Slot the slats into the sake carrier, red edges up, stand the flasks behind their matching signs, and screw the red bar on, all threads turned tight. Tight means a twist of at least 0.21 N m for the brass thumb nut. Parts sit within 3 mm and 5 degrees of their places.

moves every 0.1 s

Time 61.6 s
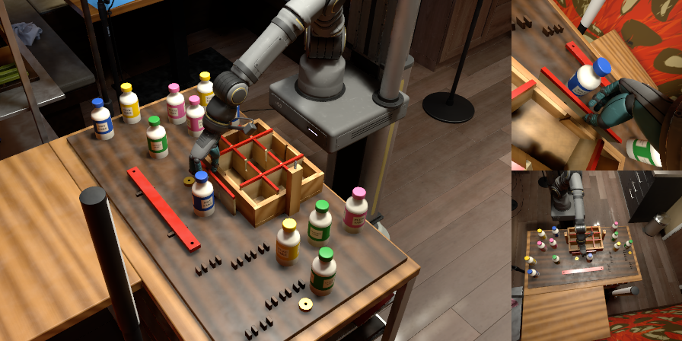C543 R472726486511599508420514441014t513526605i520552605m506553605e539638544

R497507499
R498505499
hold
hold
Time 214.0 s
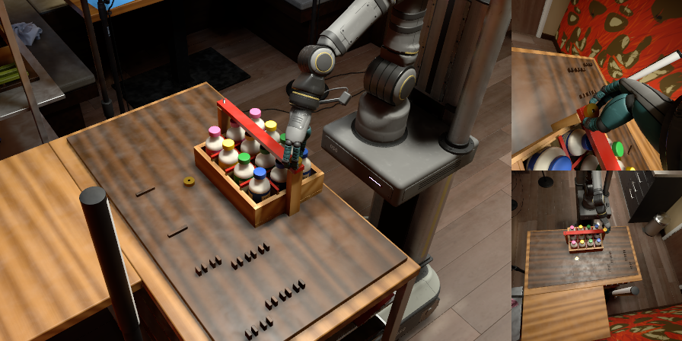C543 R522701470500600500455500411024t513520604i520556606m505557605e588625541

R499500500500502499500t500504500i499500500m500495500
R499500500500508500500t500501500i500498500m500499500
R499500501500514500500t501512497i499492498m499495498
R499500501500520500500t502524492i498486495m499489495
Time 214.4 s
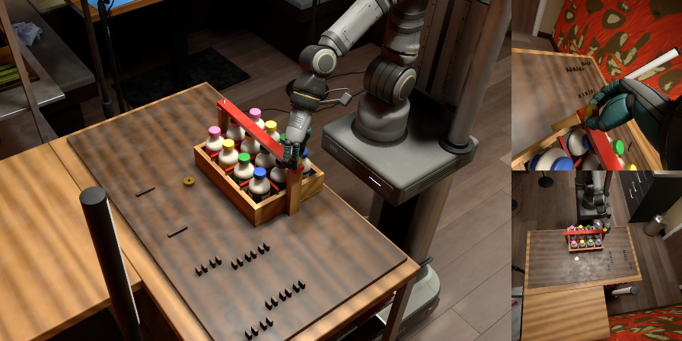C543 R522701470500600500452500412022t512521605i520555606m506556606e589625541

R499500501500523500500t503523492
R499500501500524500500t503523492m500488495
R498500501500525500500t504526490i498486495m500487494
R498500501500525500500t505528488i497485494m499485493
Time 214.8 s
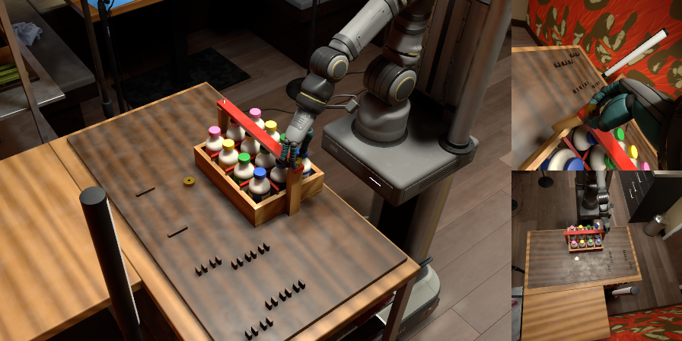C543 R522701470500600500431500427019t511523604i520553605m506556605e593625539

R498500501500525500500t505529487i497484494m499484493
R498500501500525500500
R498500501500525500500
R498500501500525500500
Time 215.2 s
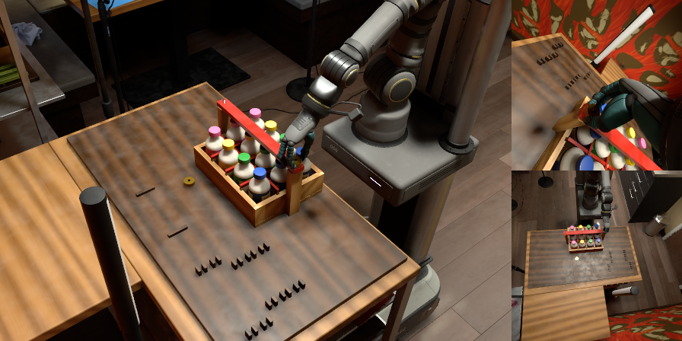C543 R522701470500600500417500444018t510523604i520553605m506556605e597626535

R498500501500525500500
R498499502500525500500t508529487m498484492
R498499502500525500500
R498499502500525500500
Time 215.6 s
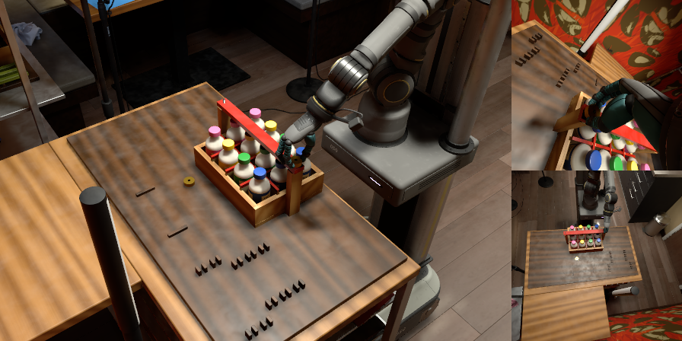C543 R522701470500600500405500470018t509523604i521552605m506556605e600627530

R498499502500525500500t510530487i497486494m498483492
R499499502500525500500
R499499502500525500500
R499499502500521500500t512530487m500484493
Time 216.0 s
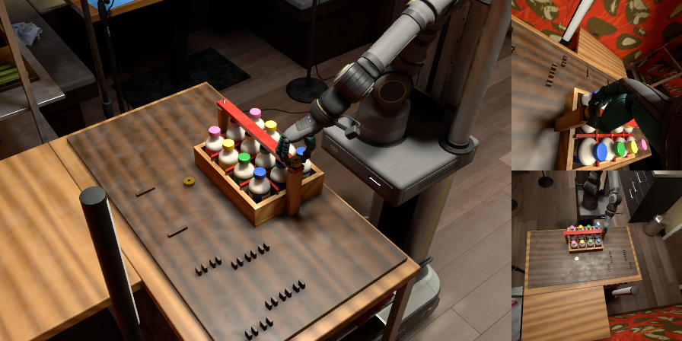C543 R522701470500600500400500491017t508524603i521552605m504555605e602628526

R498499502500516500500
R499499502500512500500
R499499502500510500500t514530486i496485494
R499499502500510500500
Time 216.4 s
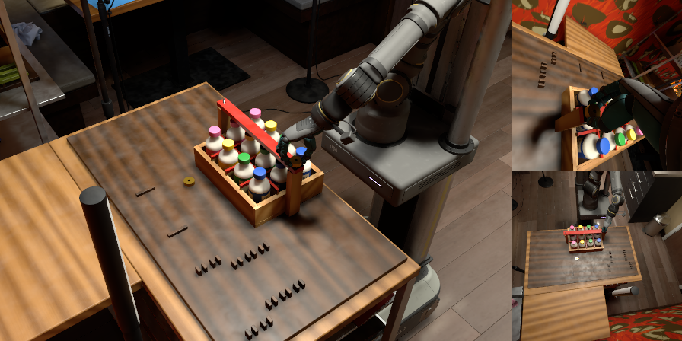C543 R522701470499600500400500509017t507524603i521552605m506556605e601628523

R499499502500510499500
R499499502500509499500t515530486m499483492
R499499502500509499500
R499500501500499500500
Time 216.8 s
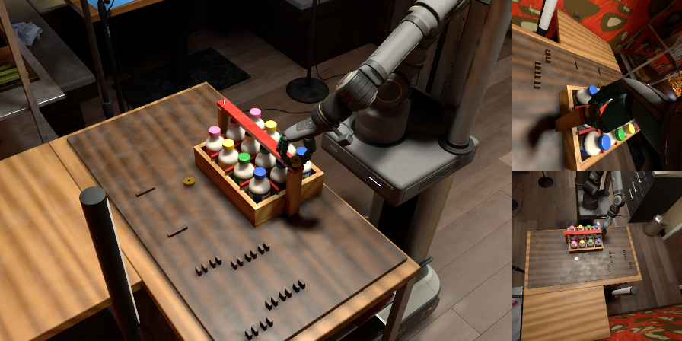C543 R522701470500600500401500516017t508524603i521552605m506556605e601628521

Rt516530486
hold
hold
hold
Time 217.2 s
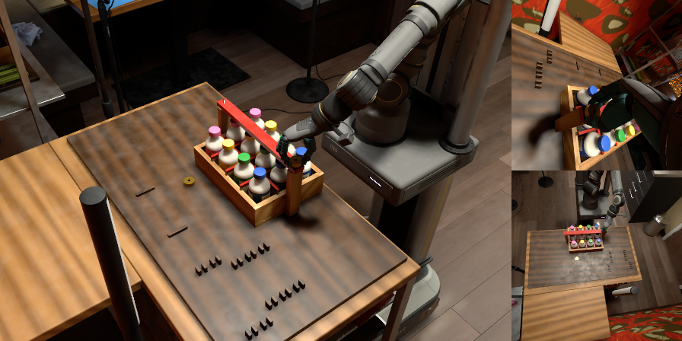C543 R522701470499600500401499514018t510523604i521552605m506556605e601628522

R499499501t511522492i497489496m499488495
Rt503507499i499497499m500496499
Rt499500500i500501500m500501500
R499499501t500499500i500501500
Rt501499500i500502500m500501500
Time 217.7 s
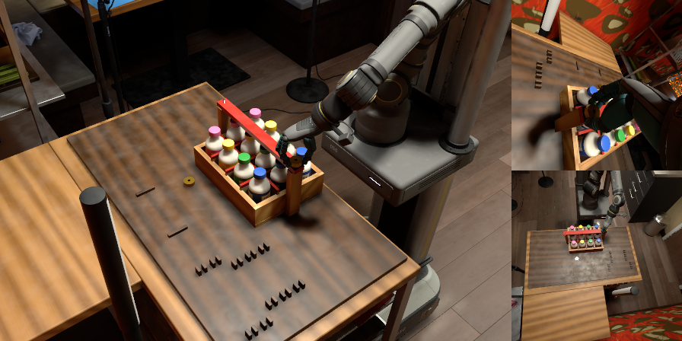C543 R522701470500600500401500514022t509521604i522554605m505558605e601628522

Rt501498500i500502500m500502500
Rt502494500i500507500m500506500
Rt502490500i500512500m500509500
Rt502493500i498509500m500506500
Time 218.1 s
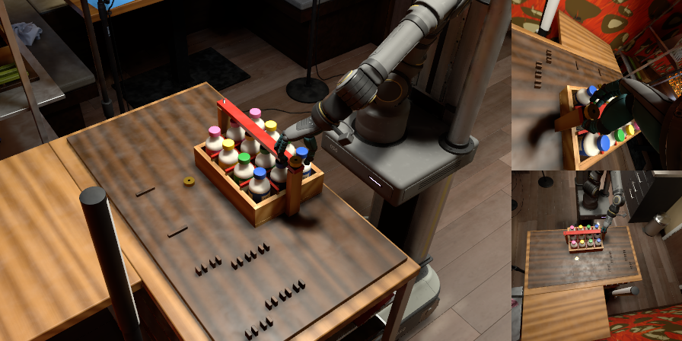C543 R522701470500600500401500515037t511514604i522563605m505565605e601628522

Rt501497500
R499498500t501500500
R498490500500499500500
R496483501500497500500
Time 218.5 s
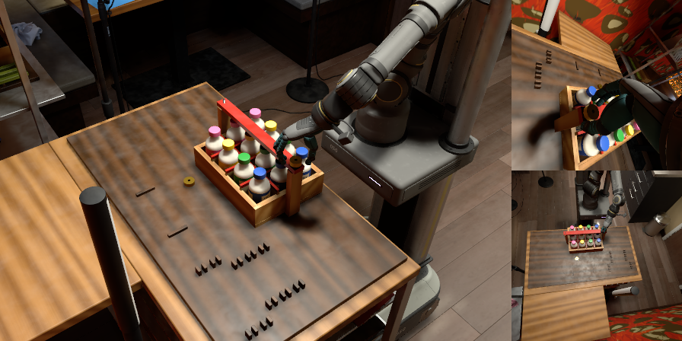C543 R522700470500600500401500515040t512513604i520566605m505566605e601628522

R489481504500491500500
R481485507500484500500t500502500i500498500m500498500
R473492510500478500500t501506500i499497500m500497499
R469498512500475500500t500502500i500498500m500498500
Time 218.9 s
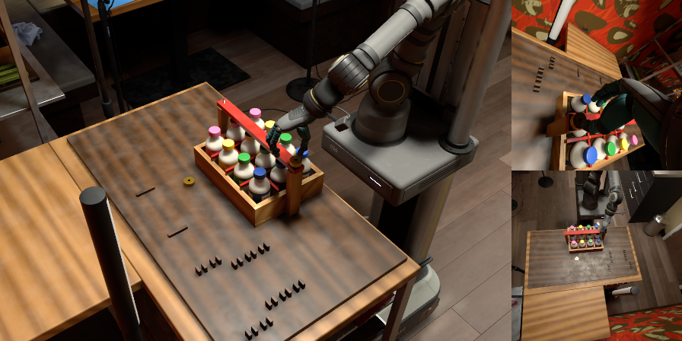C543 R517695472500600500400500499035t513516604i520564605m505564605e600627525

R467503513500473500500t501507499i500496499m500496499
R467505513500473500500t500499500i501500500m500500501
R466507513500472500500i500501500m500501500
R466508513500472500500
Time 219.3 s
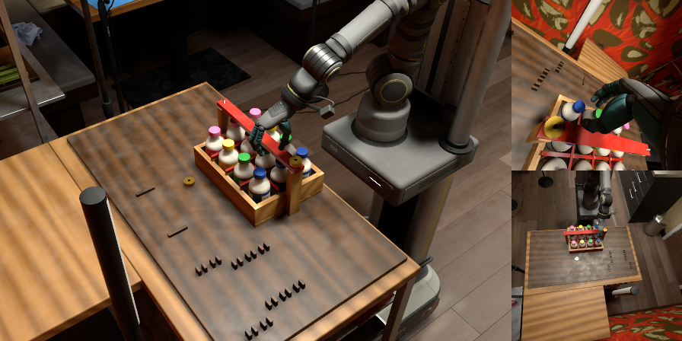C543 R507696475501600499404500470034t513516604i520563605m505563605e593625529

R466509512500472501500
R466509512500472501500
R467509512500472501500
R467509513500472501500
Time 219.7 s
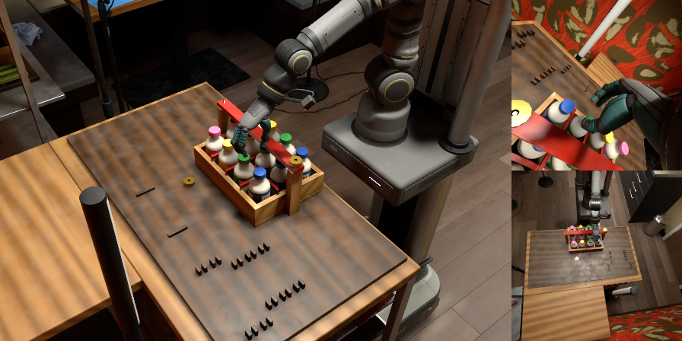C543 R498699479501600499417500444036t513516604i520564605m505564605e583624531

R466509513500472501500
R466509513500472501500
R466509512500471501500
R467509512500471501500
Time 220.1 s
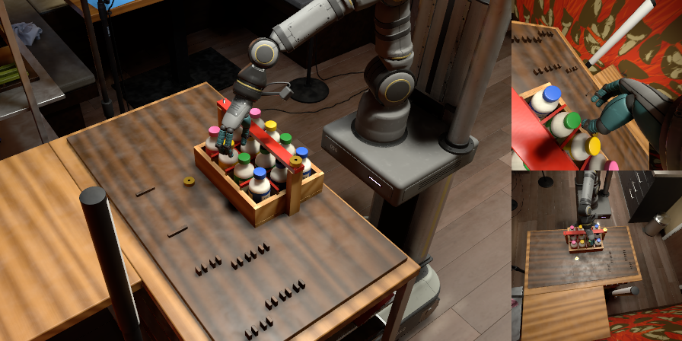C543 R488702482501600500436500423036t513516604i520564605m505564605e571625530

R467510512500471501500
R467512512500472501500
R467516512500472501500
R467521512500472500500
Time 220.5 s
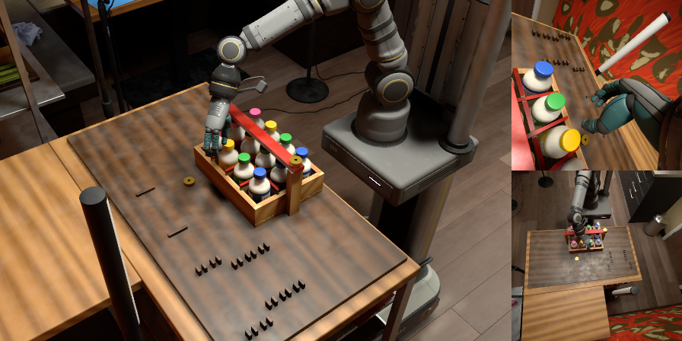C543 R479705485500600500458500409036t513516604i520564605m505564605e557629530

R467528512500472500500
R467534512500472500500
R467540512500472500500
R467543512500472500500
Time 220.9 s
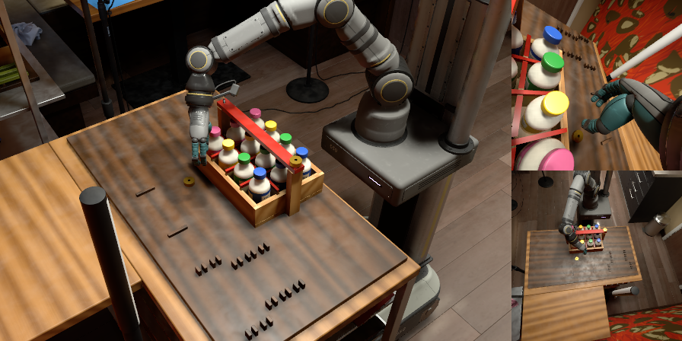C543 R468716489501600500490500400036t513516604i520564605m505564605e541639531

R468546512500473501500
R470547512500474501500
R478544510500480501500
R485539506500487500500
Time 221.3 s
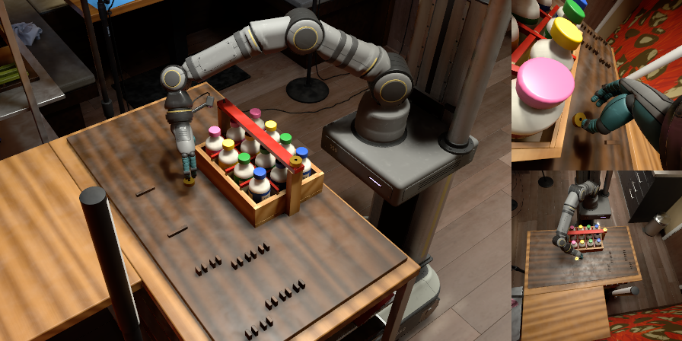C543 R459729493500600500516500401036t513516604i520564605m505564605e526656531

R493527503
hold
hold
hold
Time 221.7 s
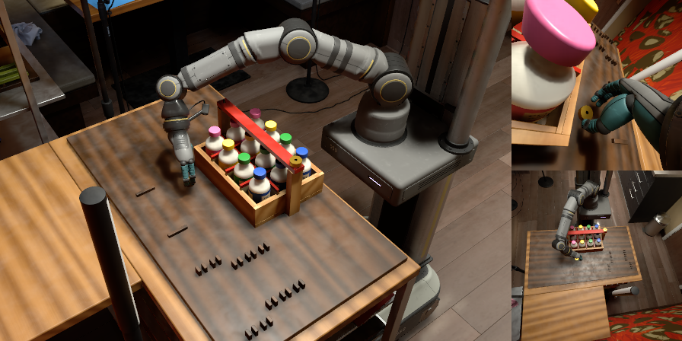C543 R458735493501600500519500402036t513516604i520564605m505564605e523662531

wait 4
R500499499
hold
hold
R500504499
R500509499499500501500t500502500i500498500m500498500
R501513500t500504500i500496500m500495500
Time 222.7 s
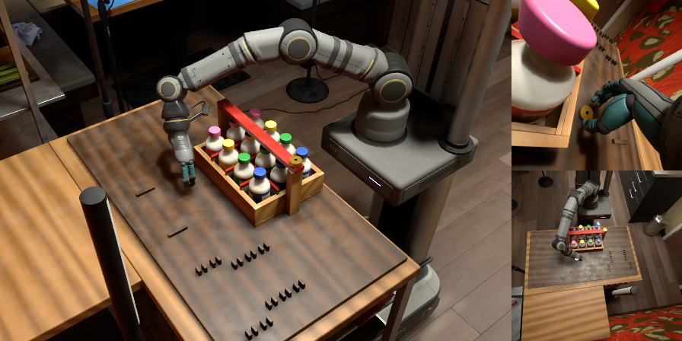C543 R458735493500600500519500402035t513516604i520563605m505564605e522663531

R501514500i500496500
Rt500504500i500496500m500495500
R500506500t500503500i500496500m500495500
Rt500503500i500496500m500495500
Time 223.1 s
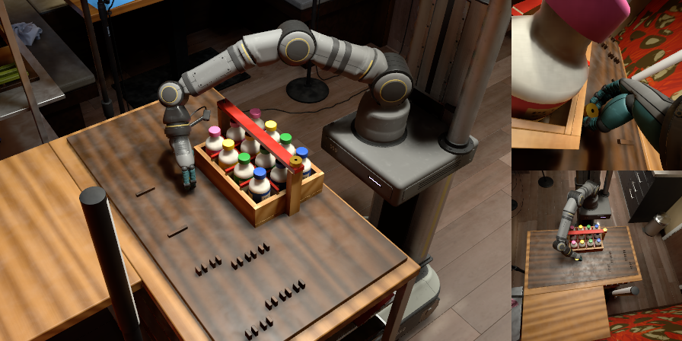C543 R458739493500600499519500402025t513520604i520558605m505557605e522664531

Rt500503500i500496500m500495500
Rt500499500i500496500m500501500
Rt500502500i500499500m500499500
Rt501509498i499498499m500496498
